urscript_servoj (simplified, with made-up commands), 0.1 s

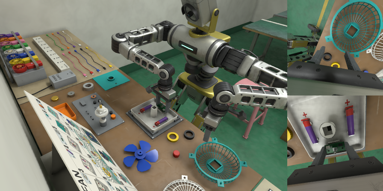R joints 90 6 -102 113 -94 80 107, 282 40 42, 0 -1 -100, 1 -100 1, 59. L joints 119 89 -120 136 -90 90 -28, 286 324 100, 0 0 -100, 96 27 0, 64. Torso joints 335. Base. Camera 845 585 718, -49 -61 -62, -79 61 2
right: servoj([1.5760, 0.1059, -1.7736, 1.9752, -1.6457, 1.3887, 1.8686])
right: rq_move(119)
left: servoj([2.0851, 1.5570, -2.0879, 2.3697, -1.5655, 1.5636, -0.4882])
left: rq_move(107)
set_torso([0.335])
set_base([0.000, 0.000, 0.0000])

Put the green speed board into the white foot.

right: servoj([1.5731, 0.1097, -1.7744, 1.9754, -1.6494, 1.3839, 1.8655])
right: rq_move(142)
set_base([0.000, 0.000, 0.0001])
